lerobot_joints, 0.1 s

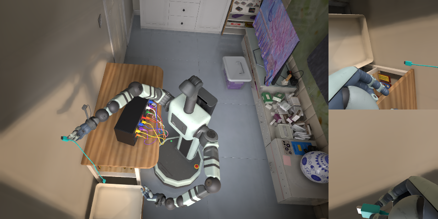R joints 141 15 46 52 23 -1 116, 747 -178 687, 79 32 52, 60 -28 -75, 2, tips 11 29 104, 15 48 106, 5 37 53, -9 36 47. L joints 100 49 40 87 -22 -34 54, 557 136 186, -1 -98 18, -49 16 85, 15, tips 12 -20 105, 13 -59 106, 6 -37 62, -8 -34 55. Torso joints 713. Base. Camera 758 433 1658, -40 -37 -83, -74 67 5
{"right_j1.pos": 140.5, "right_j2.pos": 15.1, "right_j3.pos": 45.7, "right_j4.pos": 51.8, "right_j5.pos": 23.3, "right_j6.pos": -0.5, "right_j7.pos": 116.0, "right_grip.pos": 2, "right_thumb_x.pos": 11.1, "right_thumb_y.pos": 28.6, "right_thumb_z.pos": 103.9, "right_index_x.pos": 14.8, "right_index_y.pos": 48.4, "right_index_z.pos": 105.7, "right_middle_x.pos": 5.3, "right_middle_y.pos": 37.5, "right_middle_z.pos": 52.6, "right_ring_x.pos": -9.0, "right_ring_y.pos": 35.9, "right_ring_z.pos": 47.0, "left_j1.pos": 100.5, "left_j2.pos": 48.9, "left_j3.pos": 39.8, "left_j4.pos": 86.8, "left_j5.pos": -21.6, "left_j6.pos": -34.2, "left_j7.pos": 54.1, "left_grip.pos": 19, "left_thumb_x.pos": 12.1, "left_thumb_y.pos": -19.9, "left_thumb_z.pos": 104.8, "left_index_x.pos": 13.1, "left_index_y.pos": -58.9, "left_index_z.pos": 105.8, "left_middle_x.pos": 5.7, "left_middle_y.pos": -36.7, "left_middle_z.pos": 62.1, "left_ring_x.pos": -8.5, "left_ring_y.pos": -33.7, "left_ring_z.pos": 55.4, "t1.pos": 713.0, "forward.pos": 0.0, "left.pos": 0.0, "turn_left.pos": 0.0}

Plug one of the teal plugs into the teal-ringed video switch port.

{"right_j1.pos": 140.5, "right_j2.pos": 15.1, "right_j3.pos": 45.7, "right_j4.pos": 51.7, "right_j5.pos": 23.3, "right_j6.pos": -0.5, "right_j7.pos": 116.0, "right_grip.pos": 1, "right_thumb_x.pos": 13.7, "right_thumb_y.pos": 42.4, "right_thumb_z.pos": 99.1, "right_index_x.pos": 15.4, "right_index_y.pos": 34.0, "right_index_z.pos": 99.7, "right_middle_x.pos": 5.2, "right_middle_y.pos": 37.5, "right_middle_z.pos": 52.5, "right_ring_x.pos": -9.1, "right_ring_y.pos": 35.9, "right_ring_z.pos": 46.9, "left_j1.pos": 100.5, "left_j2.pos": 48.9, "left_j3.pos": 39.8, "left_j4.pos": 86.8, "left_j5.pos": -21.6, "left_j6.pos": -34.2, "left_j7.pos": 54.1, "left_grip.pos": 19, "left_thumb_x.pos": 12.0, "left_thumb_y.pos": -20.0, "left_thumb_z.pos": 104.8, "left_index_x.pos": 13.1, "left_index_y.pos": -58.9, "left_index_z.pos": 105.7, "left_middle_x.pos": 5.7, "left_middle_y.pos": -36.8, "left_middle_z.pos": 62.7, "left_ring_x.pos": -8.5, "left_ring_y.pos": -33.7, "left_ring_z.pos": 55.5, "t1.pos": 713.0, "forward.pos": 0.0, "left.pos": 0.0, "turn_left.pos": 0.0}
